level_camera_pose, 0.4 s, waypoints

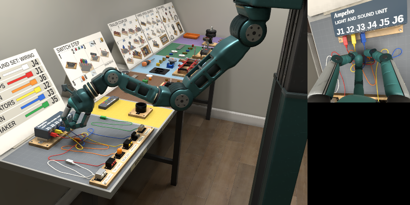R -267 609 1154, -36 93 1, 81 31 50, 12, tips 0 -11 153, 21 12 154, 7 -4 137. Base. Camera 674, 2 39 92, 100 -6 0
R433652539464593501581531550012t500500500i500500500m500500500 B500500500

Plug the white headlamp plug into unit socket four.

R445654502469594514578517560013t500500499i501501498
